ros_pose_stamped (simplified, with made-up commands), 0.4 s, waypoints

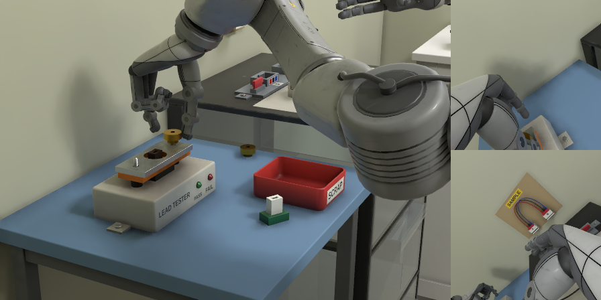R 610 -288 231, 34 93 -11, 92 -35 -14, 104, tips 9 -10 133, 25 112 135, 7 113 135, -11 113 131. L 814 93 96, -1 0 -100, -99 11 1, 26, tips 13 -18 135, 16 -74 135, 7 -47 80, -11 -44 71. Camera 343 1007 443, 36 -86 -35, -92 -38 -1
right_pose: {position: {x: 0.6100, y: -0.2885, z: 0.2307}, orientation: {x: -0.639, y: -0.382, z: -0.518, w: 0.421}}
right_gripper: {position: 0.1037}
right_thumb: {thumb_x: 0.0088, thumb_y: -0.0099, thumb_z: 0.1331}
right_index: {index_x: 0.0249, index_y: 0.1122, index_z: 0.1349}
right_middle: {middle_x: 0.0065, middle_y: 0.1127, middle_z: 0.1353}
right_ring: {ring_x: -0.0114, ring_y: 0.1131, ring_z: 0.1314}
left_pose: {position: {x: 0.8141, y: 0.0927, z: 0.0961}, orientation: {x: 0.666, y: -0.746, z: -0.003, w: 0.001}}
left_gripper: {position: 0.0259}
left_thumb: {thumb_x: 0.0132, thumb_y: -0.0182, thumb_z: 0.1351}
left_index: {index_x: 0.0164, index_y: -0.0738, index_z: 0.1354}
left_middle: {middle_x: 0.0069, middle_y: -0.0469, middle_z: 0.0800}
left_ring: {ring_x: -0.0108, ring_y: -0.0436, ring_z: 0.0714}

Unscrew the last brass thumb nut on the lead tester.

right_pose: {position: {x: 0.6106, y: -0.2888, z: 0.2305}, orientation: {x: -0.639, y: -0.382, z: -0.518, w: 0.422}}
left_pose: {position: {x: 0.7982, y: 0.1083, z: 0.0962}, orientation: {x: 0.617, y: -0.787, z: 0.001, w: 0.000}}
left_gripper: {position: 0.0161}
left_thumb: {thumb_x: 0.0148, thumb_y: -0.0273, thumb_z: 0.1339}
left_index: {index_x: 0.0157, index_y: -0.0740, index_z: 0.1352}
left_middle: {middle_x: 0.0068, middle_y: -0.0467, middle_z: 0.0795}
left_ring: {ring_x: -0.0108, ring_y: -0.0437, ring_z: 0.0706}
